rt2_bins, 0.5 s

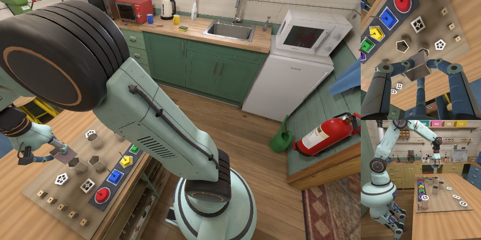R 503 116 202, 1 0 -100, 94 35 1, 32, tips 0 -24 146, 20 12 145, -22 13 146. Base. Camera 2 141 669, 24 -57 -78, -92 -39 0

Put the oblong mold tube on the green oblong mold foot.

0 69 62 141 129 128 144 224 128 128 128 128 128 128 128 128 128 128 128 128
